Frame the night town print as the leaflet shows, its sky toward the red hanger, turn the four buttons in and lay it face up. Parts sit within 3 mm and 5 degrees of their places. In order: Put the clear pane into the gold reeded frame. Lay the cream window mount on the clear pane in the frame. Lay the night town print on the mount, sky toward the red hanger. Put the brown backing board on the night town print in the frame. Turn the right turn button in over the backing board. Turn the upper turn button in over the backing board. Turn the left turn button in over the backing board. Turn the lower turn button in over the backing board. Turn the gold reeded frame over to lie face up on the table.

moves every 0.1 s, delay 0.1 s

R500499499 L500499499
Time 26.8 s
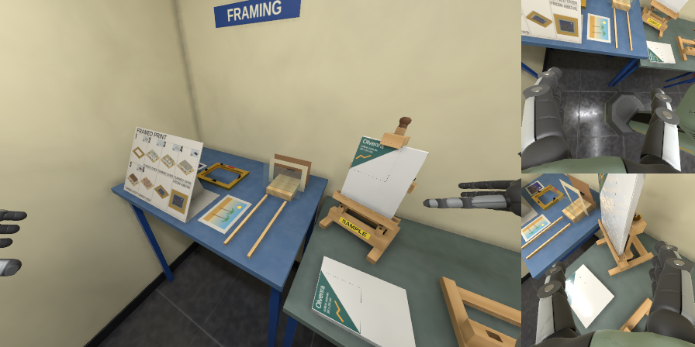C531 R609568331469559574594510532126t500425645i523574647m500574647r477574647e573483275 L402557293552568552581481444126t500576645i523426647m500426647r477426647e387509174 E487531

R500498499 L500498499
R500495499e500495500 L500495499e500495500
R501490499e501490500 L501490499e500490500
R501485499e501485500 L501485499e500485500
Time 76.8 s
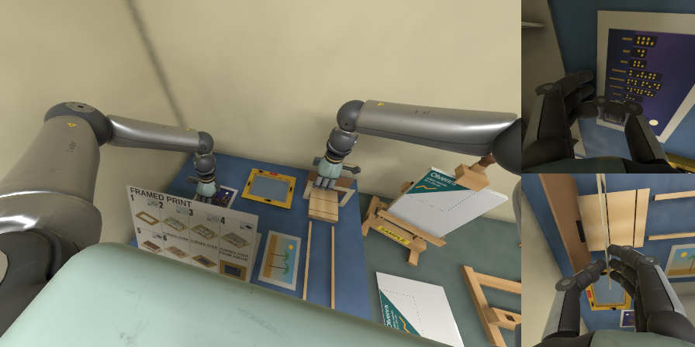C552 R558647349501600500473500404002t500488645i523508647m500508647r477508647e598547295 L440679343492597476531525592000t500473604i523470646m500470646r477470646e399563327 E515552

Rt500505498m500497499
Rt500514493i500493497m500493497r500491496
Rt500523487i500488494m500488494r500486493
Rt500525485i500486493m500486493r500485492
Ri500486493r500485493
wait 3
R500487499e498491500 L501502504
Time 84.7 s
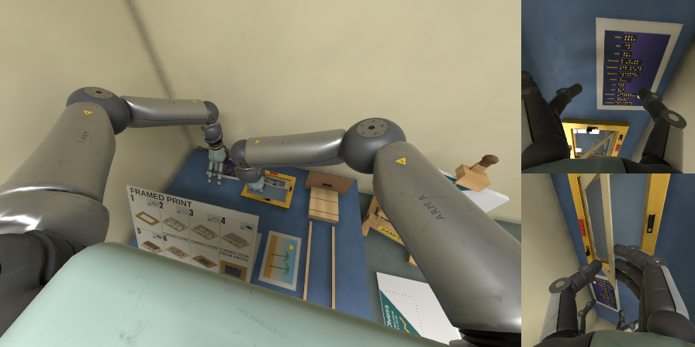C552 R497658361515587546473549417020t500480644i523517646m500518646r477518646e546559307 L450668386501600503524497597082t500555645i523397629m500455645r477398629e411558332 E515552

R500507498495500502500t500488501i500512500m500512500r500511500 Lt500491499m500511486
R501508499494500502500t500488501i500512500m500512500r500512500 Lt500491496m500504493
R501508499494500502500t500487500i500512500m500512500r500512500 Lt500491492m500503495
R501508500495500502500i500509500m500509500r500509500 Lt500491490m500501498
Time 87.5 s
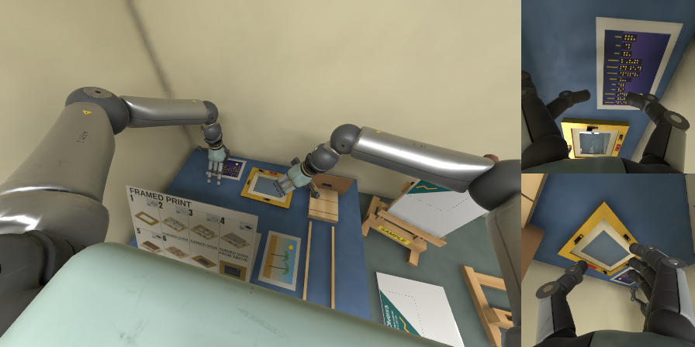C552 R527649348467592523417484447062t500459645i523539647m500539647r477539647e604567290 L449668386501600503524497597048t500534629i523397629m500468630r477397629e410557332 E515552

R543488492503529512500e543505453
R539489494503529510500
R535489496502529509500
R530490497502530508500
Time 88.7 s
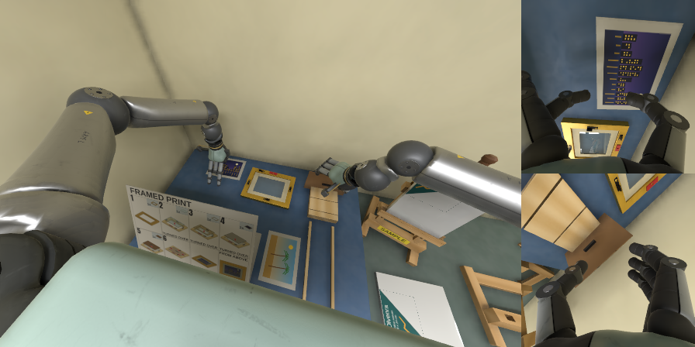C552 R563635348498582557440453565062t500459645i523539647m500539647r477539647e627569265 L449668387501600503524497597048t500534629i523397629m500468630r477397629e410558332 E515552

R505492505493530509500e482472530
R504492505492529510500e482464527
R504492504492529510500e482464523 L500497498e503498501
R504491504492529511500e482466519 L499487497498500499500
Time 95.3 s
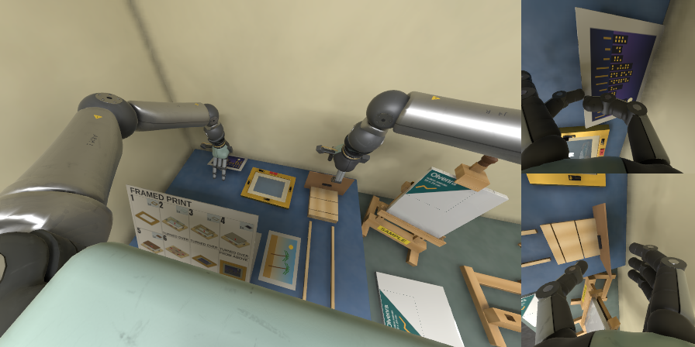C552 R567629353510594533525466590062t500459645i523539647m500539647r477539647e613544283 L452671399504599517524483596002t500479616i523398630m500460632r477398630e412561333 E515552

Lt500517513i500515510r500515510
Lt500516509i500515509r500515509
Lt500515506i500516508r500516508
Lt500515505i500516507r500516507
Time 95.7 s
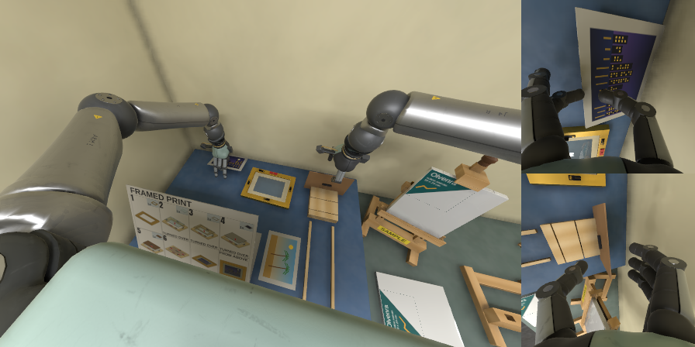C552 R567629353510594533525466590062t500459645i523539647m500539647r477539647e613544283 L452671399504599517524483596020t500498633i523416642m500460632r477416642e412561333 E515552

Lt500514503i500516506r500516506
Lt500513502i500517505r500517505
Lt500513501i500514504r500515504
Li500511502r500511502
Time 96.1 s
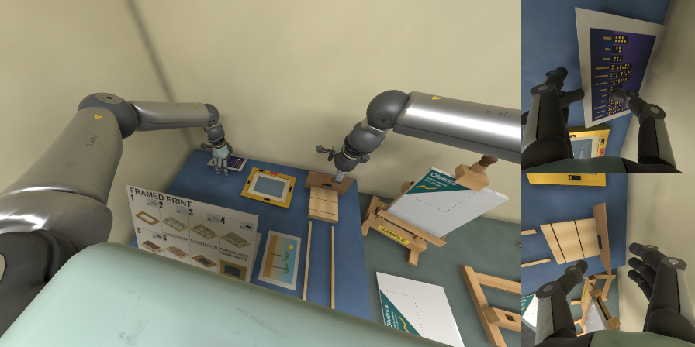C552 R567629353510594533525466590062t500459645i523539647m500539647r477539647e613544283 L452671399504599517524483596036t500514638i523436651m500460632r477436651e412561333 E515552

Lt500508501i500508501r500508501
Lt500511504i500494497r500494497
Li500504500r500505500
Li500508500r500507500
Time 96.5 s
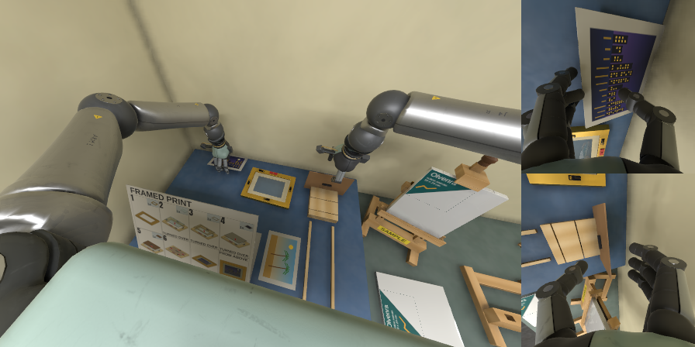C552 R567629353510594533525466590062t500459645i523539647m500539647r477539647e613544283 L452671399504599517524483596048t500526641i523445652m500460632r477446652e412561333 E515552

Lr500510501
Lt500502501i500508500r500508500
Li500506499r500506499
Li500506499r500505499
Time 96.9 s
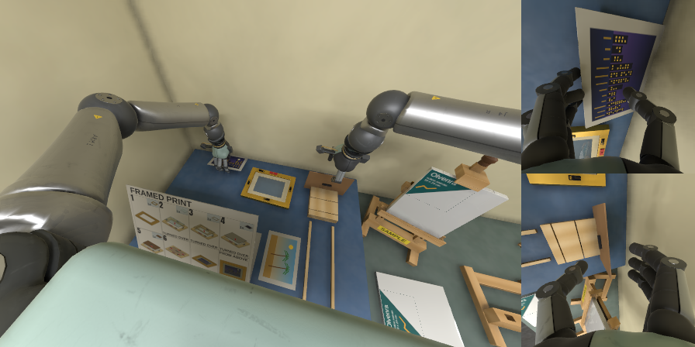C552 R567629353510594533525466590062t500459645i523539647m500539647r477539647e613544283 L452671399504599517524483596054t500532644i523453652m500460632r477454652e412561333 E515552

Li500506499r500505499
Li500506499r500505499
Li500506499r500505499
L501498502i500506498r500505498
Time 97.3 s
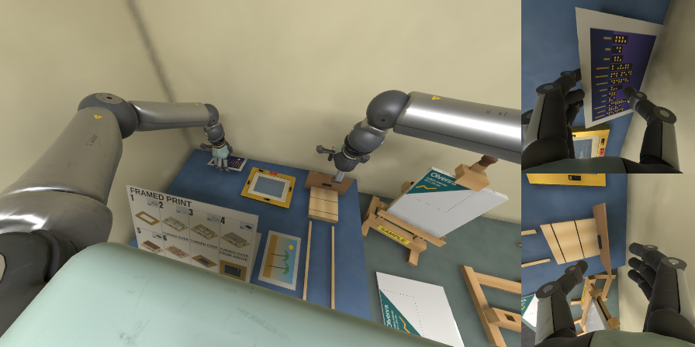C552 R567629353510594533525466590062t500459645i523539647m500539647r477539647e613544283 L452671399504599517524483596055t500533645i523460651m500460631r477460651e412561333 E515552

Li500506498r500505498
Li500507498r500505498
Lt500498500i500504498m500495500r500502498
Li500508498m500502504r500508498
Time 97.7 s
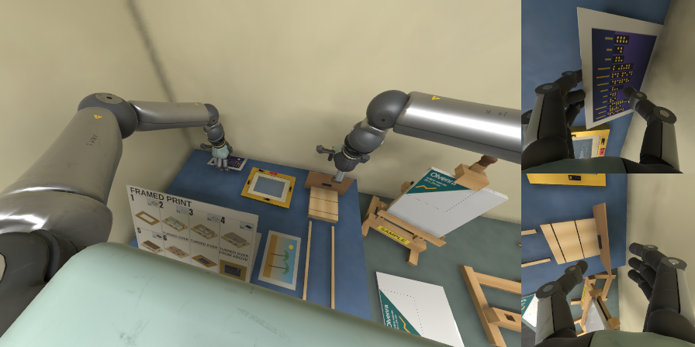C552 R567629353510594533525466590062t500459645i523539647m500539647r477539647e613544283 L452670399504599516524483596053t500533645i523464649m500462630r477463649e412561333 E515552

Li500511498m500506504r500511498
Li500513497m500505504r500514497
Li500506498m500506504r500507498
Li500499500m500501503r500499500
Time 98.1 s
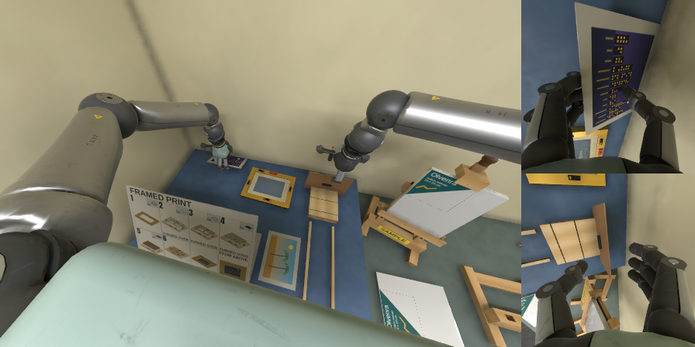C552 R567629352510594533525466590062t500459645i523539647m500539647r477539647e613544283 L452670399504598517524482595050t500531645i523474646m500464634r477473646e413561333 E515552

Li500495501m500498503r500495501
Lm500495503
Lm500495503
Lm500495502
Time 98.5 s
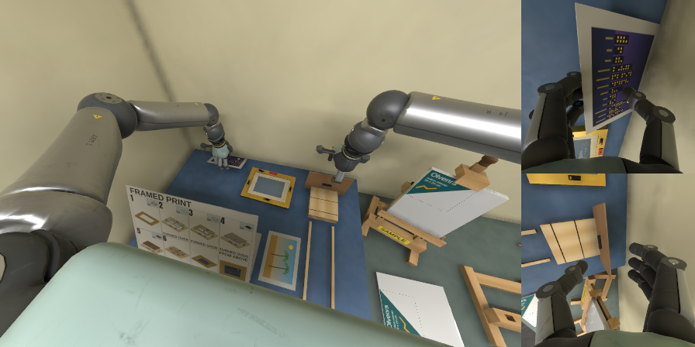C552 R567629352510594533525466590062t500459645i523539647m500539647r477539647e613544283 L452670399504598517524482595050t500531645i523473646m500464638r477472646e412561333 E515552

hold
hold
L501488501503500499500
L502477504506500498500
L502475506507500498500
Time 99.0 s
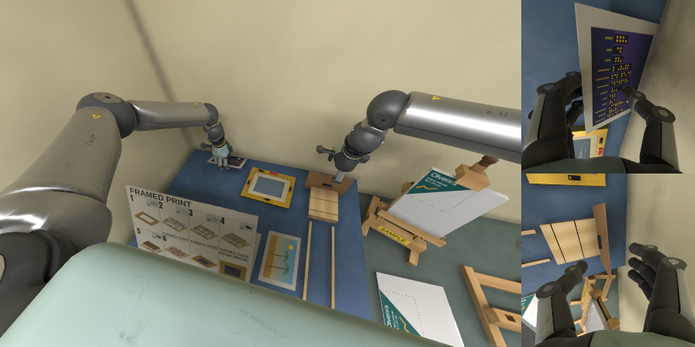C552 R567629352510594533525466590062t500459645i523539647m500539647r477539647e613544282 L452669399505598519524481595055t500531645i523471646m500458640r477471646e411560332 E515552

L502478506506500499500
L501487504504500499500
hold
hold
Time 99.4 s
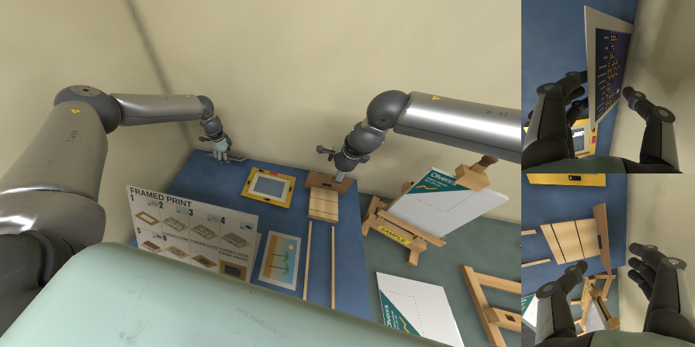C552 R567629352510594533525466590062t500459645i523539647m500539647r477539647e613544283 L453660403507596527523473593055t500531645i523471646m500458640r477471646e406556331 E515552

hold
hold
hold
hold
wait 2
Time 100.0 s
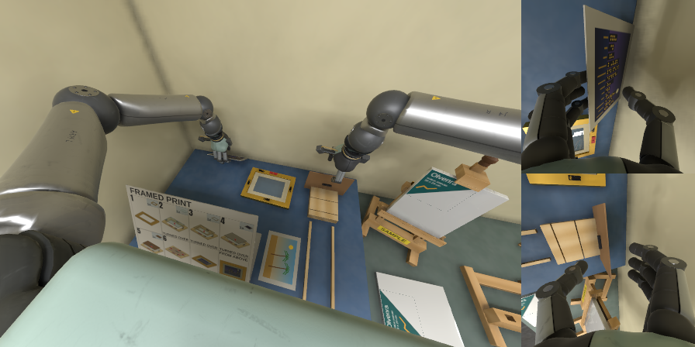C552 R567629352510594533525466590062t500459645i523539647m500539647r477539647e613544283 L453660403507596527523472593055t500531645i523471646m500458640r477471646e406556331 E515552

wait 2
Lt500488500i500509500m500506503r500509500
Lt500481498i500514497r500514497
Lt500481497i500514497m500506503r500514497
Lt500481496i500513496m500507502r500513496
Lt500482495i500511497m500508501r500511497
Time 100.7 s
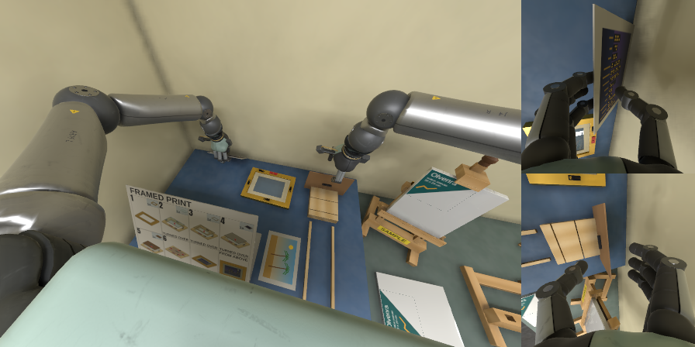C552 R567629352510594533525466590062t500459645i523539647m500539647r477539647e613544283 L453660403507596527523472593036t500517644i523483644m500463643r477483644e406556331 E515552

Li500511497m500509501r500511497
Lt500489496i500510497m500510500r500510497
Lt500484494i500511497m500510500r500511497
Lt500482493m500510499
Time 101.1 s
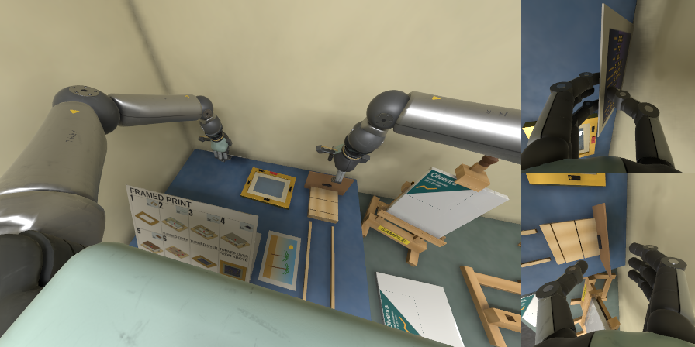C552 R567629352510594533525466590062t500459645i523539647m500539647r477539647e613544283 L453660403507596527523472593015t500506642i523490643m500473645r477490643e406556331 E515552

L499499499t500483493i500511496m500510499
Li500512495m500511498r500512495
Lt500485492i500513494m500510498r500513494
Lt500487492i500512496m500507501r500511497
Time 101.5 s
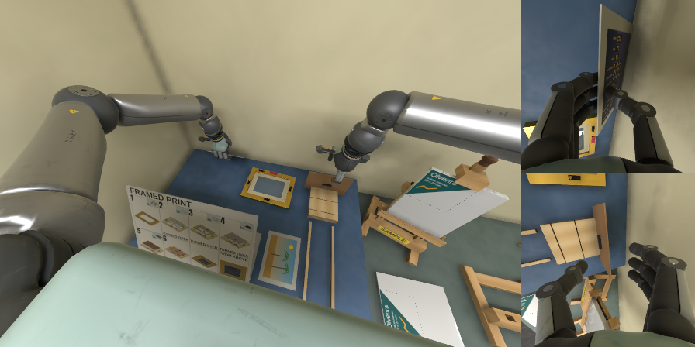C552 R567629352510594533525466590062t500459645i523539647m500539647r477539647e613544283 L453660403507596527523472593001t500504643i523489645m500485643r477489645e406556331 E515552

Lt500486491i500514493m500511498r500514493
Lm500511496
Lm500509496
Lt500484491i500512494r500512494
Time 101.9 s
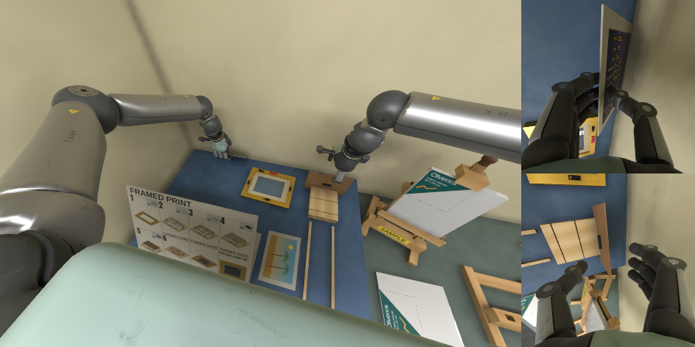C552 R567629352510594533525466590062t500459645i523539647m500539647r477539647e613544283 L453660403507596527523472593000t500505643i523490644m500490644r477490644e406556331 E515552

Lm500507497
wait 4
L500492497
L499484496
L499477493
L499474489
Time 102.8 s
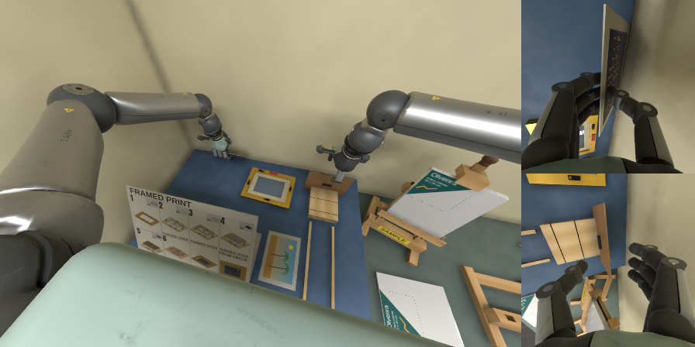C552 R567629352510594533525466590062t500459645i523539647m500539647r477539647e613544283 L452657402507596527523472593000t500505643i523491644m500490644r477491644e404554330 E515552

L501472484499497500500
L505471480498492498500
L514476478496485496500
L524483478494479494500e509493504
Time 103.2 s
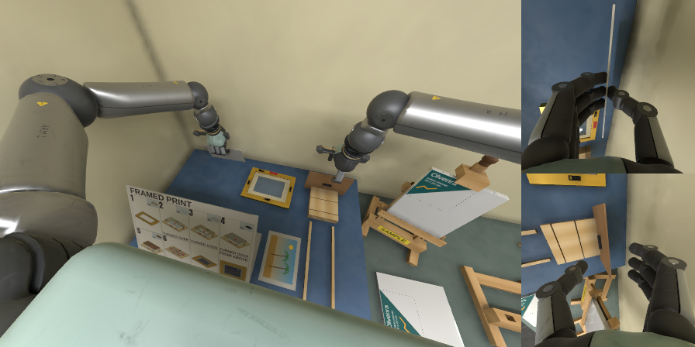C552 R567629352510594533525466590062t500459645i523539647m500539647r477539647e613544283 L453646396507596526518473595000t500506643i523491643m500491644r477491643e399549327 E515552

L528486478493476493500
L528487478493476492500
L527487477493475492500
L526487478493475492500
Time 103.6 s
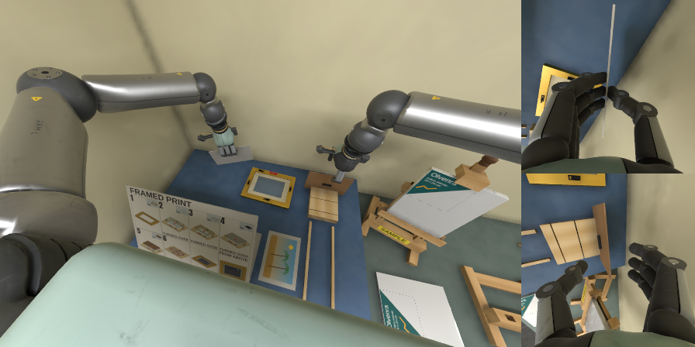C552 R567629352510594533525466590062t500459645i523539647m500539647r477539647e613544283 L464639387509598520482482597000t500506643i523491643m500491644r477491643e401547328 E515552

L526487479494476491500
L526488480494476491500
L526489481494476491500
L525490482494476491500
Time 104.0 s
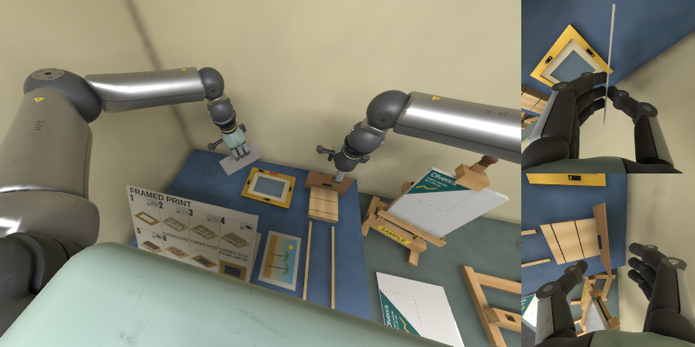C552 R567629352510594533525466590062t500459645i523539647m500539647r477539647e613544283 L476634378515598515447495585000t500506643i523492643m500491644r477491643e403548329 E515552

L524490483494476490500
L523490483495475490500
L521492484495475490500e500503500
L521493486495476490500
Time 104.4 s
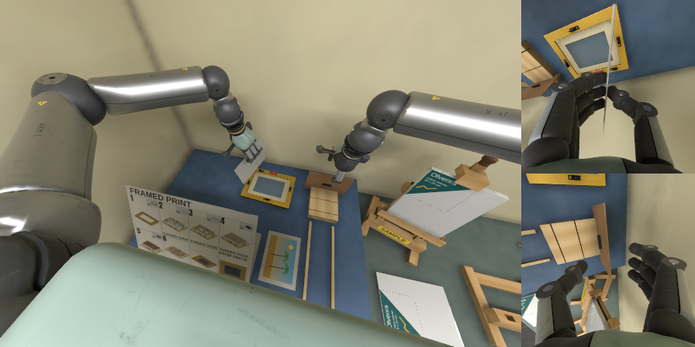C552 R567629352510594533525466590062t500459645i523539647m500539647r477539647e613544283 L486630371524596514420511560000t500506643i523492643m500491644r477491643e403550329 E515552

L520494488495476490500
L519496488496475490500
L517499489496475491500
L516500490496476491500
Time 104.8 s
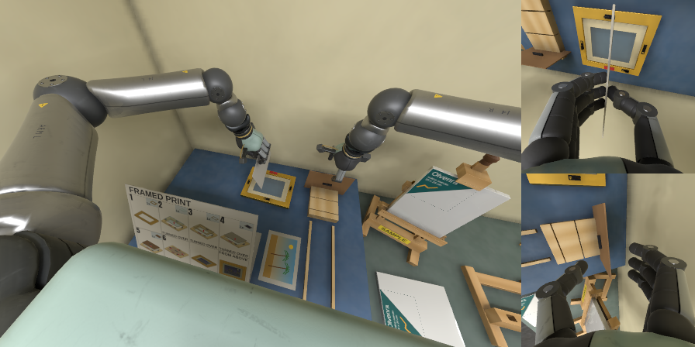C552 R567628352510594533525466590062t500459645i523539647m500539647r477539647e613543283 L496627366532593518407527525000t500506643i523492643m500491644r477491643e403551330 E515552

L514502492497476491500
L512504493497475491500
L511506494496475491500
L510508495496475492500e510509503
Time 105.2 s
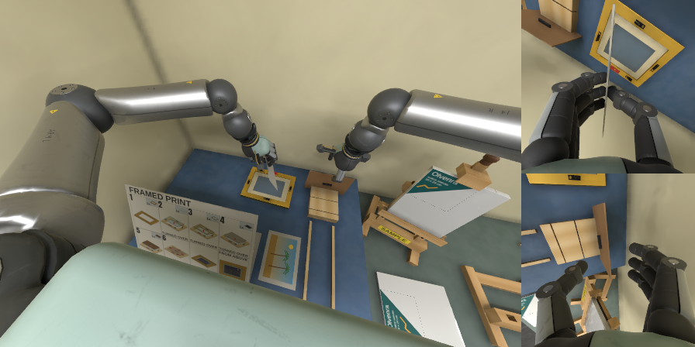C552 R567628352510594533525466590062t500459645i523539647m500539647r477539647e613543283 L502628362535590526409539489000t500506643i523492643m500491644r477491643e404556330 E515552

L508511496496475493500e510508504
L506513497497474493500e511509504
L504516497496474494500
L504515498496475494500
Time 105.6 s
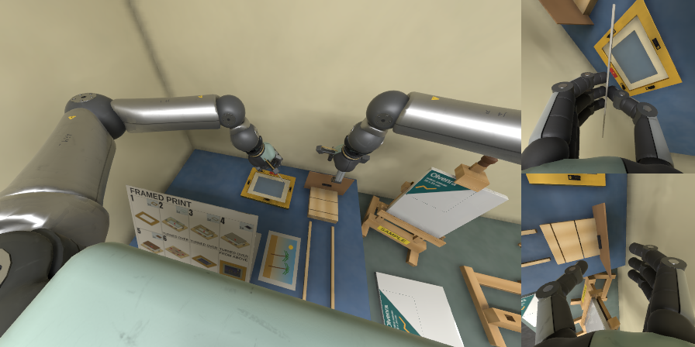C552 R567629353510594533525466590062t500459645i523539647m500539647r477539647e613544283 L505634362534588533422546458000t500506643i523492643m500491644r477491643e408561332 E515552

L503515499496478495500
L502512499496483496500
L501506499498490498500
L500501499
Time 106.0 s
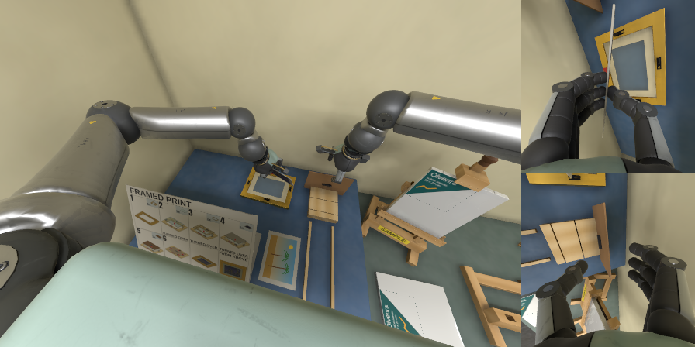C552 R567629352510594533525466590062t500459645i523539647m500539647r477539647e613544283 L507641361528588538447547430000t500506643i523492643m500491644r477491643e413566333 E515552

hold
hold
hold
L490509497502500499500
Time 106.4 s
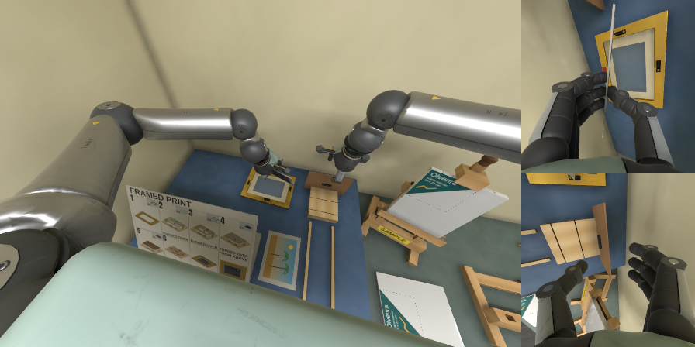C552 R567629352510594533525466590062t500459645i523539647m500539647r477539647e613544283 L507642361527588539450547428000t500506643i523492643m500491644r477491643e414566333 E515552

L482518495503500498500
L479523494504500497500
L482522495505500496500
L490518497505500496500e481510489
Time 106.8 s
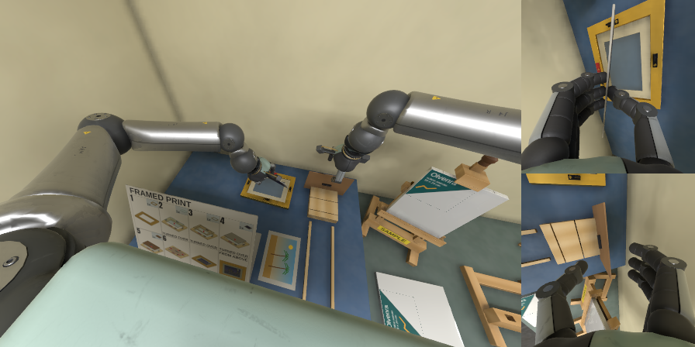C552 R567629352510594533525466590062t500459645i523539647m500539647r477539647e613544283 L500650360530585543451552430000t500506643i523492643m500491644r477491643e406571329 E515552

L497513500504499497500e491509493
L503508501503495497500e500509498
L506505501503491498500
L509502501503487499500
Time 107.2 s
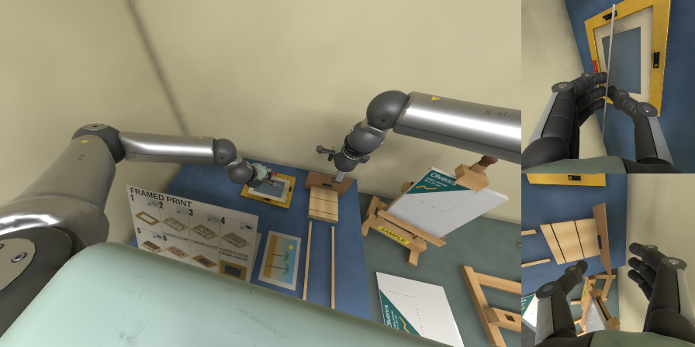C552 R567629353510594533525466590062t500459645i523539647m500539647r477539647e613544283 L499655361531581549458558431000t500506643i523492643m500491644r477491643e401575326 E515552

L510501501502485499500
L510500502502485499500
L510499503502487499500
L507499504501492500500
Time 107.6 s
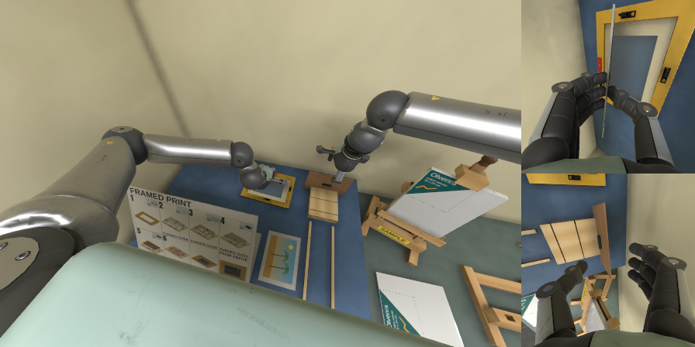C552 R567629352510594533525466590062t500459645i523539647m500539647r477539647e613544283 L503656362521579558474561425000t500506643i523492643m500491644r477491643e412580329 E515552

L503499505
L501499503500499500500
hold
hold
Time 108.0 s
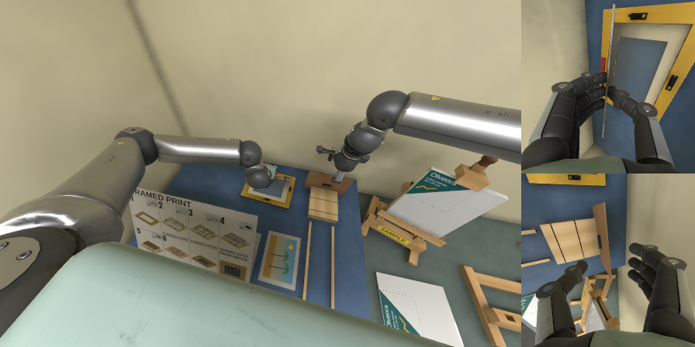C552 R566629352510594533525466590062t500459645i523539647m500539647r477539647e613544283 L504656364518579559478561424000t500506643i523492643m500491644r477491643e417581331 E515552

hold
Lt500502500i500493500m500492500r500493499
Lt500513500i500493499m500493499
Lt500510498i500493499m500493499r500493499
Lt500512499i500493498m500493499r500493499
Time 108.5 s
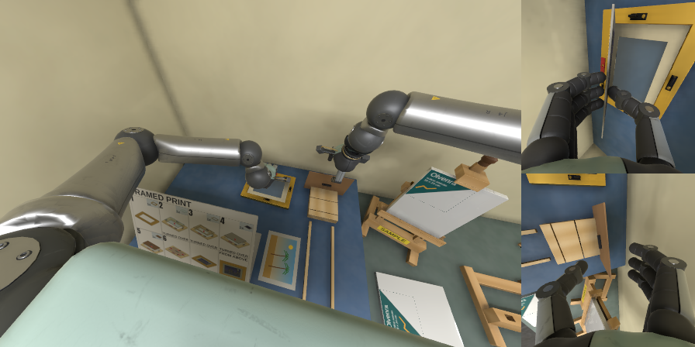C552 R567629352510594533525466590062t500459645i523539647m500539647r477539647e613544283 L504656364518579559478561424007t500511643i523486642m500486643r477486642e418581331 E515552

Lt500515501i500491500m500491500r500491500
Lt500511502i500490501m500490500r500490501
Lt500506502i500488501m500489501r500489501
Li500489501m500489500r500489501
